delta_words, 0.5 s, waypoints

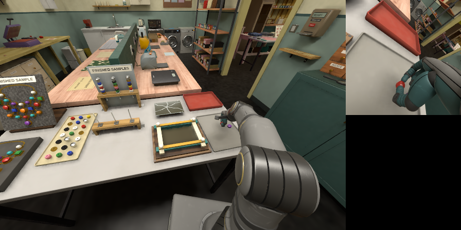R 281 485 456, 0 100 0, 21 0 98, 5, tips 15 26 90, 15 50 92, 6 37 56. Base. Head 8 42. Camera 527, 0 68 74, 100 0 0

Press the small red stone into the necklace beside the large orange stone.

R left 59 up 60 near 61 ccw 3 close 5t501509496i502491495m500500497 B500500500
